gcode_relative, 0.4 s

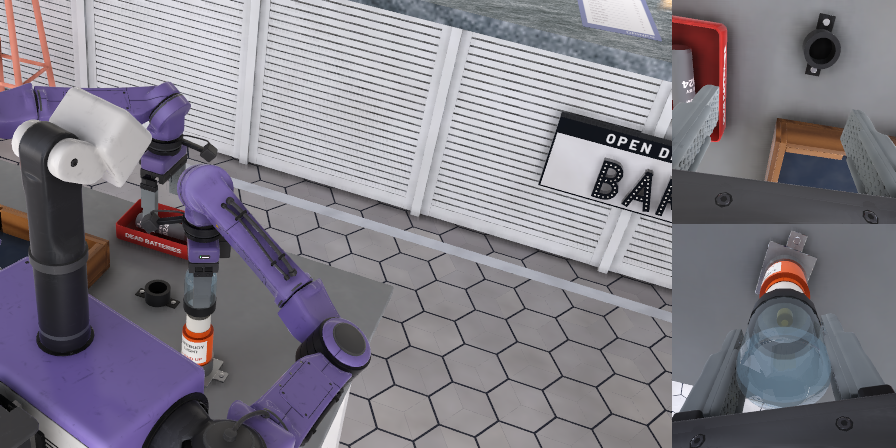R 406 88 1018, 0 0 -100, 71 71 0, 56. L 544 311 1027, 0 0 -100, -96 -27 0, 94. Base. Camera -431 -626 1955, 72 40 -57, 56 -82 13

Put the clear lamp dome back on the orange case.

T1 G91 G1 X0.2 Y0.1 Z-34.4 A-0.1 B0.1 C1.0 S45.7
T2 G91 G1 X0.3 Y0.0 Z-0.4
